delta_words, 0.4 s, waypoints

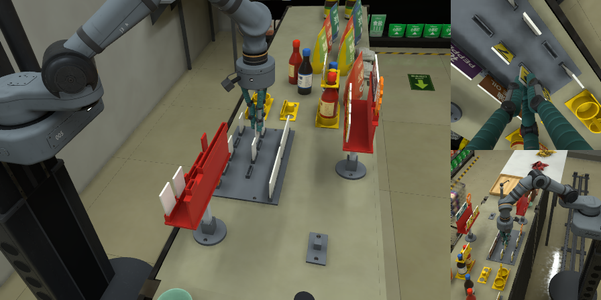R 45 565 862, 0 100 0, -96 0 28, 8. Base. Camera 649, -5 60 80, 100 9 0

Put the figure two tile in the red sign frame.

R left 103 up 91 near 87 tipaway 0 close 8 B500500500
